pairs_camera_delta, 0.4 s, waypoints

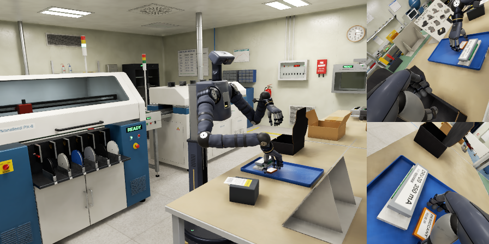R 491 264 1510, 3 98 18, 75 -14 64, 85, tips 15 -4 125, 21 96 126, 4 96 125, -13 97 122, -27 97 106. L 619 13 1837, 7 100 6, -28 -4 96, 30, tips 15 -24 124, 21 -69 125, 4 -70 125, -12 -69 122, -28 -72 109. Base. Camera 1428, -3 -98 -19

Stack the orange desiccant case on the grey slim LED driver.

R: position x=+0 y=+1 z=+0 rotation rx=-0.2 ry=+0.1 rz=+0.0 grip=-9 thumb thumb_x=+0 thumb_y=+4 thumb_z=+0 index index_x=+0 index_y=-4 index_z=+0 middle middle_x=+0 middle_y=-6 middle_z=+1 ring ring_x=+0 ring_y=-4 ring_z=+0 little little_x=+0 little_y=-4 little_z=+2 | L: grip=-1 thumb thumb_x=+0 thumb_y=+0 thumb_z=+0 index index_x=+0 index_y=+0 index_z=+0 ring ring_x=+0 ring_y=+0 ring_z=-1 little little_x=+0 little_y=+0 little_z=+0 | base forward=+0 left=+0 turn_left=+0.0
